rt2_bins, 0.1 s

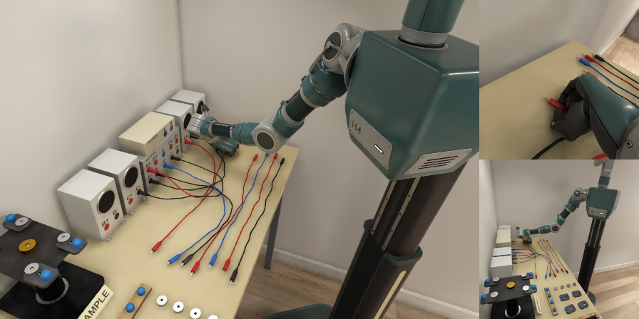R 226 -624 -4, -9 -39 -91, -98 22 0, 3, tips 17 33 106, 18 59 108, 6 43 74, -10 40 66, -21 39 59. Base. Camera 475 440 776, -22 -77 -60, -97 25 4

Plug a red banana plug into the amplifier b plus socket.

0 128 129 134 128 128 128 254 128 131 127 128 126 126 128 128 127 128 128 127 129 128 127 128 128 128
